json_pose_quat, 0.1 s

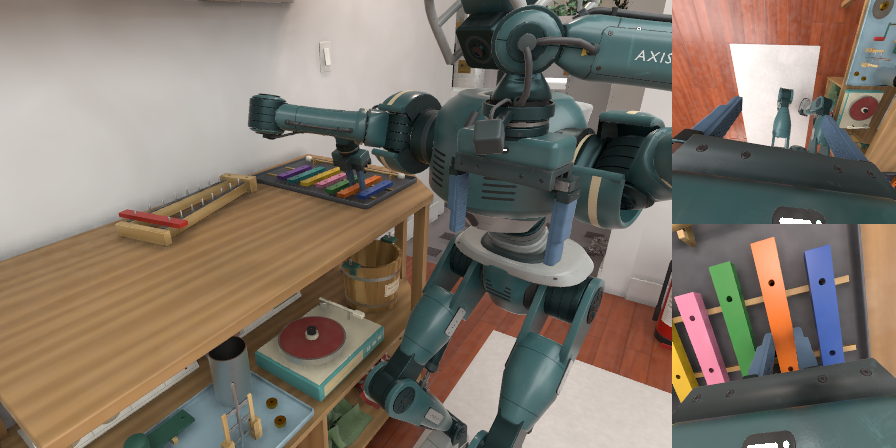R -84 -528 28, -30 -5 -95, -19 98 1, 27. L 364 202 250, 0 0 -100, 0 -100 0, 110. Base. Camera 802 433 476, -58 -71 -41, -76 65 -4
{"right": {"position": [-0.084, -0.528, 0.028], "rotation": [0.154, 0.097, -0.983, 0.012], "gripper": 0.027}, "left": {"position": [0.364, 0.202, 0.250], "rotation": [0.000, 1.000, 0.000, 0.000], "gripper": 0.110}, "base": [0.000, 0.000, 0.000]}

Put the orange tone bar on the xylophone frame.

{"right": {"position": [-0.084, -0.528, 0.045], "gripper": 0.000}}
